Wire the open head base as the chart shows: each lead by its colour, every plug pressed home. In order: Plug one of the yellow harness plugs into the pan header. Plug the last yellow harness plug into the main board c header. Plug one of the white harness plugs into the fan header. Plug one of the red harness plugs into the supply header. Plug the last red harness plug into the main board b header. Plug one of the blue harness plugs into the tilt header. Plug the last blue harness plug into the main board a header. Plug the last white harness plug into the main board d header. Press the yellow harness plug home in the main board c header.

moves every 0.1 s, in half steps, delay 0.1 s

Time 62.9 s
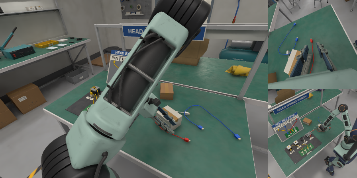C535 R537629351567571479454517413037e523511322

R500504500
hold
hold
R515512494497502497500
R532526488496502494500
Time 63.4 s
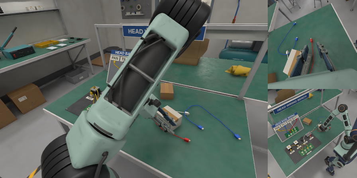C535 R538631351568570478454517413037e524513323

R546540484496502492500
R551546482495504490500
R548546483494504492500e526548516
R541544487498502495500e525544509
R527536488499500496500e519534507
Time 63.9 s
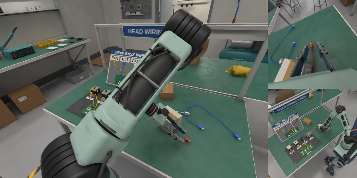C535 R551643346571564473452516414037e530524327

R515528493
R505514498
R500504500
hold
R500500500500500500463
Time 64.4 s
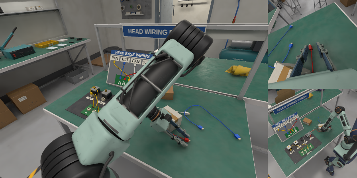C535 R553647345572563473453517414037e531528328

hold
hold
hold
hold
hold
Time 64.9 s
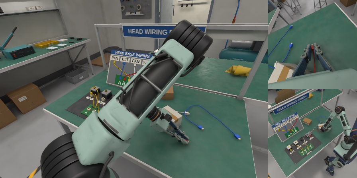C535 R553647345572563473453517414011e531528328

hold
hold
hold
hold
R492476506501500503500
R479452512502500505500
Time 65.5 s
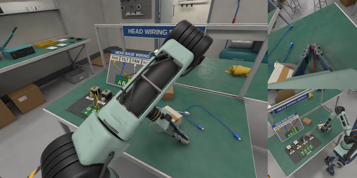C535 R552645346572564473453517414011e531526327

R452438522508500513500
R426438536515500524500e477428452
R409440543519500530500e477430443
R403442547520500534500e476436441
R398444549521500537500e478444442
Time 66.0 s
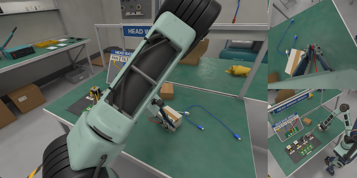C535 R535630354559579482450518415011e525511318

R400450550521500537500e485458446
R397458553520498539500e493474453
R392462556520498541500e502488463
R387468556520498541500e513500475
R388476554520496539500e522512486
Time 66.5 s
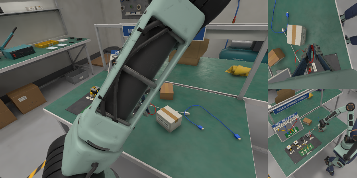C535 R503617370524597502445515418011e522501304

R388484554518496540500e528524499
R385488556518496540500e532532511
R385492557518496540500e533538520
R383494557520494541500e531542526
R385494556520494541500e527546531
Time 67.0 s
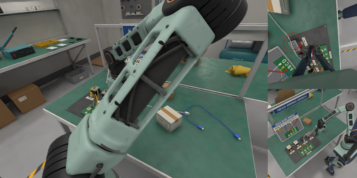C535 R472614385489598519444509418011e529509308

R384492555518494540500e527552537
R385494556518492540500e525558545
R385498556517492542500
R396514551517494538500
R405534543514494532500
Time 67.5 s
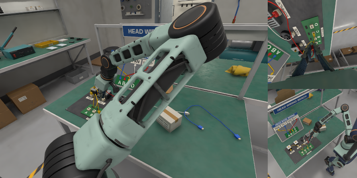C535 R444613398457585530447503415011e533520318

R430560531510496525500
R457578519507498515500e489548551
R477578511504498508500e485538543
R488570504e479520537
R496554501500500500500e483508526
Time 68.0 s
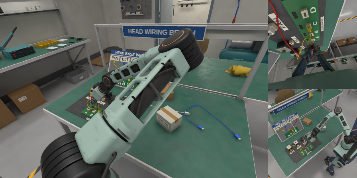C535 R430630405443575534450501414011e530533333

R501536498e486502516
R501518498500500500500e490502509
R500510500e494498504
Re497498503
hold
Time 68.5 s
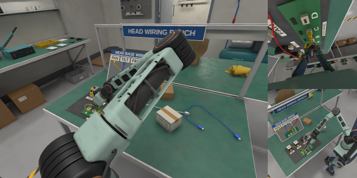C535 R430637405443574534450501414011e527535337

hold
hold
R499508497
R498516495498502499500
R498518495e489498509
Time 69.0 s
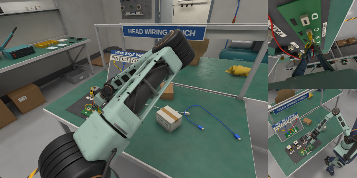C535 R430639405443575534449501414011e525533338

R498518495e500512506
R501516496e505516504
R501514498e506514502
R498510499
R497506501
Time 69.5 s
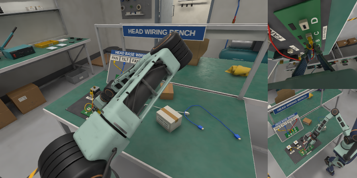C535 R430642404443575534449501414011e526536339

R498506499
R501508498
R501514498
R501520498
R500526500
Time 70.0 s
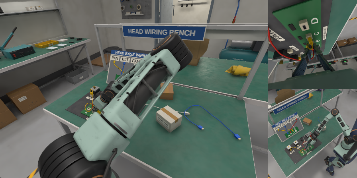C535 R430642404443574535449501414011e526537340

R498532499
R498532499
R498522499
R498516499
R498508499
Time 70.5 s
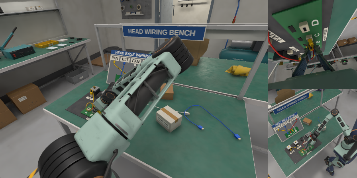C535 R430644404443574535449501414010e526538340

R498504499
R498500499e504504499
hold
hold
hold
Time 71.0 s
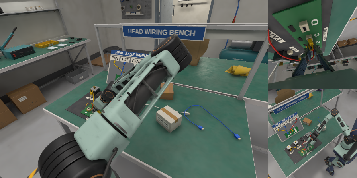C535 R430644404444575534449501414011e526538340

R498500499499500502513
hold
hold
hold
hold
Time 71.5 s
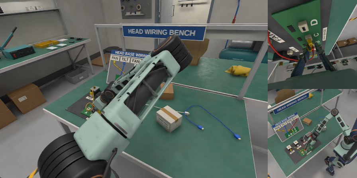C535 R429644404443575534449500414023e526538340

hold
R513482494
R529460485
R545436475
R555424468501500498500
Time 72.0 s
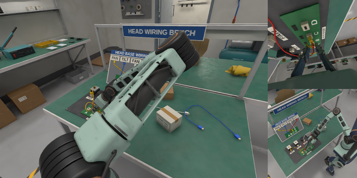C535 R435636401443575534449500414024e532535332

R568416469498502495500e563494403
R578420472493504489500e549488409
R591432481486508480500e521466427
R601448489480510472500e496450450
R610472494477512469500e485452471
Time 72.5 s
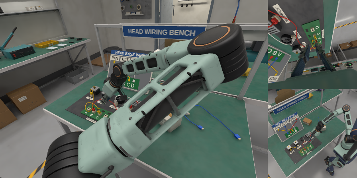C535 R455617394454583532444501417024e542529312

R620492495476514466500e480458485
R623506494475514468500e480466497
R623512492474514470500e478474507
R623514492473516467500e477480517
R623514492473516467500
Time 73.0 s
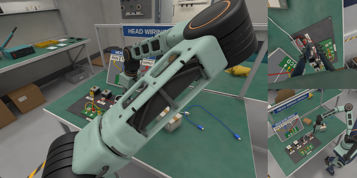C535 R488616392483598514434500425024e537519307

R623514494473514469500
R625512493470514471500
R623512492470514471500e486514546
R623514492470516471500e489524549
R623514492470514471500e487530555
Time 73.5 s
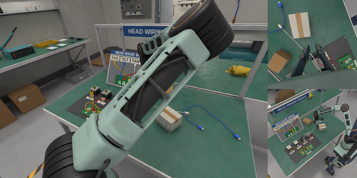C535 R524619389511598485424499436024e532520319

R623512492469514472503e488540559
R625514493469514472500e487550563
R623516492467514472509e485564567
R622518491467514474500
R620524491468512476504
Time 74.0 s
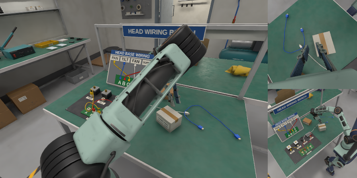C535 R557623386527585454415499447033e529536336

R597536489473510480500
R568544488482506483500
R539540490491502489500
R517530493
R506516496
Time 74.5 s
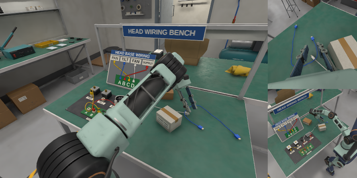C535 R573633384532574441412500452036e526553345

R503508499
hold
R500502500
hold
hold
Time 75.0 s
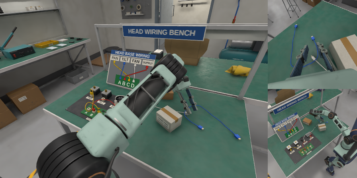C535 R573634383533574441412501452036e526553345

hold
R505506485495492496500
R510514465487484494500e514486484
R518520449482476490500e518482479
R522528444481474487500e515484480
R523538453486480491500
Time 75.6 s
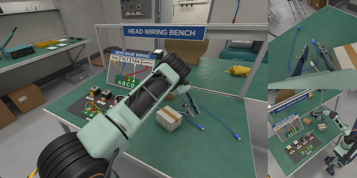C535 R576637377543567440418500442036e529550342

R520546467491488495500
R516544478
R510532489500500500464
R504516495
R501504498500500500500
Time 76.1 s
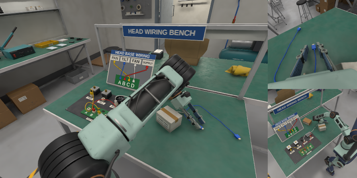C535 R581647368552560440425500434031e531554341

hold
hold
hold
hold
hold
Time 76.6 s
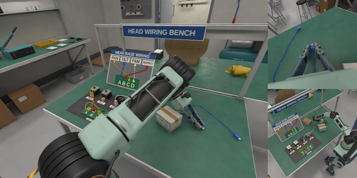C535 R581648368552560440425500434017e531554341

R495474502
R487444500500504500500
R482416490500512500500e501450484
R481398476500520500500e505442474
R480386467499528502500e500436470
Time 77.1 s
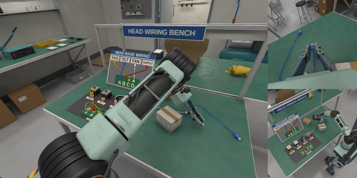C535 R578637367550560438422500437017e531546339

R477382462501530503500e488426475
R476386460501530503500e474420478
R471384454502530501500e466416476
R463392449503530503500e473420463
R457396441503530503500e466416457
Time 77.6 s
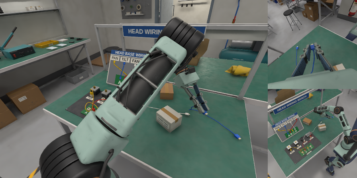C535 R572606357533563429409501458017e527524330

R452404430505530504500e461414446
R445414428508528503500e463420434
R442422423508526503500
R436426421507526505500
R429432424509526503500
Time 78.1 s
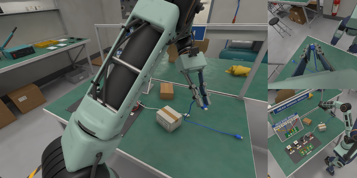C535 R556579336512569429401501484017e513497309

R415438433512528502500
R399454454516528503500
R386470480518528502500
R384492511519526500500
R384510536519524500500
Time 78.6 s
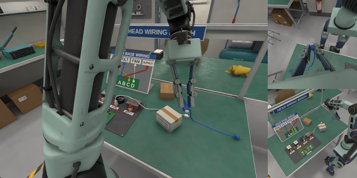C535 R529567324495579439400501508017e490482294

R389524552517520500500
R392532562519518500500
R394532563520518498500
R395532563520516496500
R395534565523516495500
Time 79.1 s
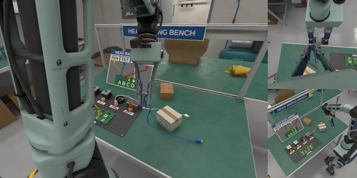C535 R502573337489587452403500524017e482480293

R395534565525514496500
R395532563525514496500
R393532564525514494500
R395534565525512494500
R395534570526510492500
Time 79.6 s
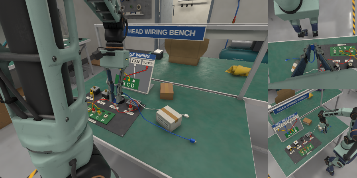C535 R474582354490596473407501536017e476480293

R402536574526510492500e508506530
R408538582529510491500e514512545
R419540593531510490500e511518559
R430540598532508488500
R439542608532506488500
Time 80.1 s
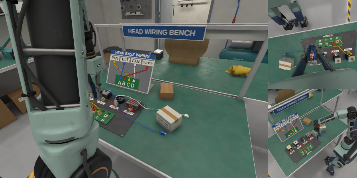C535 R447594377501600499411501545017e478484309

R452544613532506488500
R462546616532506486500
R470546617533504484500
R474544618533502484500
R475544616533502484500
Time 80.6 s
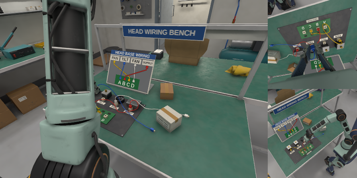C535 R437606408516595526413501550017e468495331

R476554606533502484500
R478566594531500483500e435558558
R484578571528498486500e440560551
R489584549523498489500
R495578528515498493500
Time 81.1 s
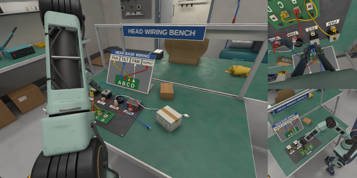C535 R432623433529583548414500551017e452511346

R495570515510498497500
R498552506
R497536501
R500520500500500500500
R500508500
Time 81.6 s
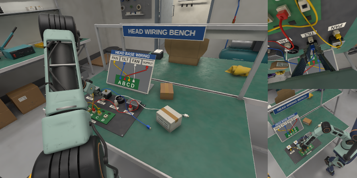C535 R431637436531579553414499551017e446519350

hold
hold
hold
R503506499500502500500
R503512497502502501500
R501514496
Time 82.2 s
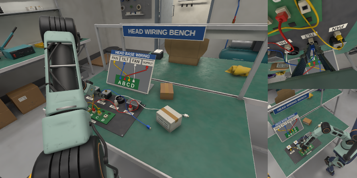C535 R432639435531579554414499552017e445519351

R499510496
R500506500
R501506503500500500500
R500506500
R500508500
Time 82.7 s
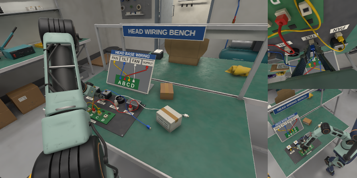C535 R432640435531578554414498552017e444520351

R500514500
R500520500
R500526500
R502530501
hold
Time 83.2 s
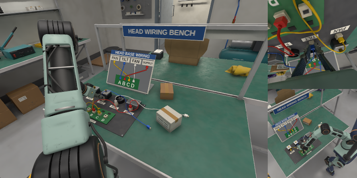C535 R432642435532577555414498552017e443521351

hold
R502516501
R502508501
R502504501
R500500500
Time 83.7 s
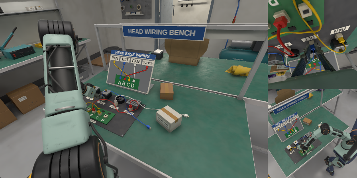C535 R432642435531578555414498552017e444521351

hold
hold
R500498500500500500513
hold
hold
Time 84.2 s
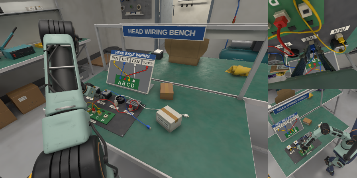C535 R432642435531578554414498551023e444521351

hold
hold
hold
R494480487
R485456471
R473430455
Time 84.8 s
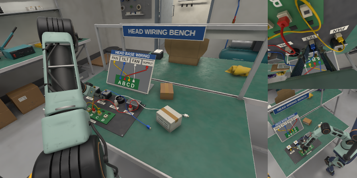C535 R431639433531578554414498552030e444519350

R470416445497498501500
R486414442487490506500
R506422445475480510500e581428450
R532444458468472514500e603448466
R545466469461468514500e612472482
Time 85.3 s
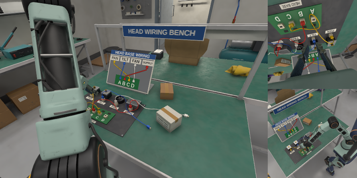C535 R428618418521586548409499542030e453501337

R552480473457466513500
R552486473456464512500
R552496472456464510500
R552504472457464508500
R557512471454464503500
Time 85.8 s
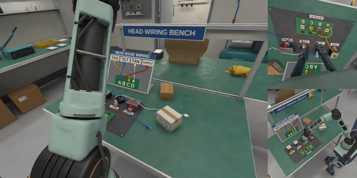C535 R443614409500600510400499507030e485502337

R557516469456464499500
R557516469457464496500
R558516467456464493500
R558516467455464489500e501568551
R557512469458464486500
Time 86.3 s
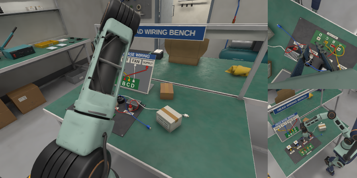C535 R459617400507595470404499474030e491518349

R560510468459464484500
R559508470460464480503
R562504469461464478500
R561502470462464474504
R561500470466464471500
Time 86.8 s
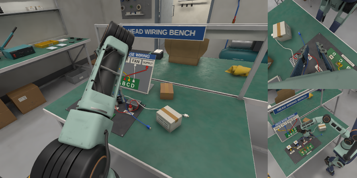C535 R473619393533577446416499446034e486529357

R559502470467464472500e445510513
R555512468473468474500e438500508
R548524472480474478500e455506508
R532530481489486488500
R516528491
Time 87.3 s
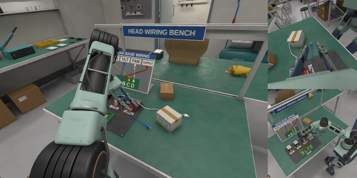C535 R488622385564552443434499425034e474533361

R508518496501498498500
hold
hold
R500500500
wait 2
R518516491498504499500
